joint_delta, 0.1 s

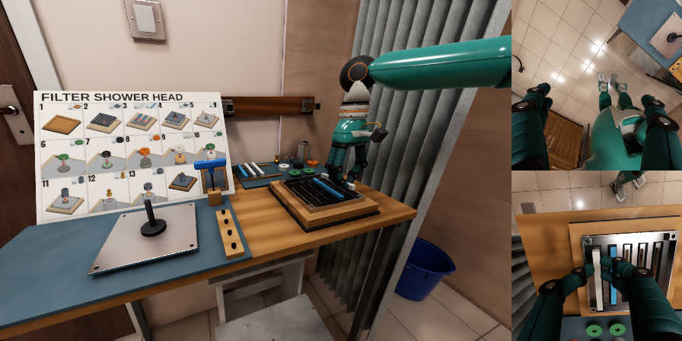R joints -22 76 28 111 84 -91 -49, 246 -530 61, -8 6 -99, 55 84 1, 6, tips 0 -11 146, 12 11 147, -12 12 147. L joints 123 76 -68 115 -54 104 -17, 342 184 389, 0 0 -100, 0 -100 0, 126, tips 0 75 145, 12 -74 147, -12 -74 147. Torso joints 466. Base. Head -52 22. Camera 165 -73 252, 58 -73 -37, -78 -62 0

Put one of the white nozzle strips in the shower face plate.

R503500494499498502501494t500507498i500494498m500494498 B500500500
